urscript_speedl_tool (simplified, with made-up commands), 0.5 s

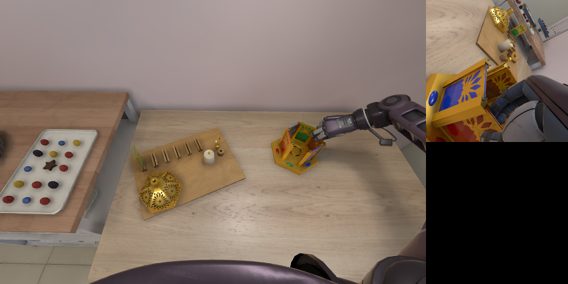R 373 522 369, -8 96 25, -100 -7 -6, 15, tips 13 25 104, 20 53 105, 6 53 105, -8 35 51, -19 34 45. Base. Head 0 56. Camera 632, 0 83 56, 100 0 0

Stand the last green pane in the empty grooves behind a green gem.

speedl(in_tool([-0.021, 0.072, -0.083, -0.01, 0.05, -0.05]), a=5)
rq_move(207)
set_thumb([0.000, 0.000, 0.000])
set_index([0.000, 0.000, 0.000])
set_middle([0.000, 0.000, 0.000])
set_ring([0.000, 0.001, 0.007])
set_little([0.000, -0.001, 0.005])
set_base([0.000, 0.000, 0.000])
set_head([0.00, 0.00])
